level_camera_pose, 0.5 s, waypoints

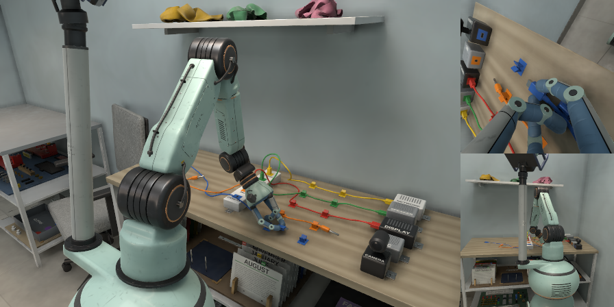R 134 593 865, 54 71 -45, -54 70 47, 21, tips 0 28 103, 12 -1 145, -15 2 147. Base. Camera 622, -1 37 93, 100 3 0
R533648466554571455446570547021t500500500i500500500m500500500 B500500500

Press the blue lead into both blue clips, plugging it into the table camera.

R532652467554571455446570547007i483500492m518497491
